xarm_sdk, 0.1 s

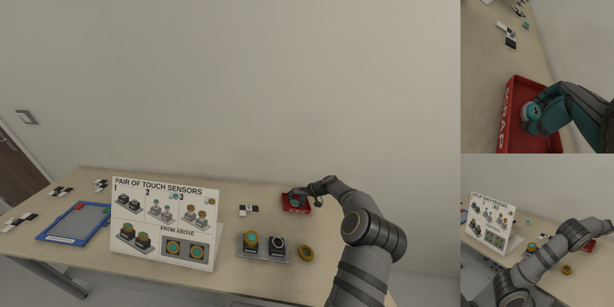R 590 -90 21, 0 0 -100, 60 80 0, 34, tips 13 15 105, 19 62 106, 3 61 105. Base. Camera 28 170 660, 83 11 -55, 13 -99 0
arm.set_servo_cartesian([589.6, -90.0, 20.7, 179.8, -0.1, 143.2])
arm.set_gripper_position(357)
arm.move_thumb(13.2, 14.8, 104.6)
arm.move_index(18.6, 61.6, 105.7)
arm.move_middle(3.4, 60.9, 105.4)
base.move(0.0, 0.0, 0.0)

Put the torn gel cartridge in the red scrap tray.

arm.set_servo_cartesian([589.5, -89.8, 20.2, 179.9, 0.1, 143.5])
arm.set_gripper_position(200)
arm.move_thumb(13.2, 23.2, 103.6)
arm.move_index(18.1, 55.5, 104.7)
arm.move_middle(3.4, 58.4, 104.9)
base.move(0.3, 0.0, 0.0)
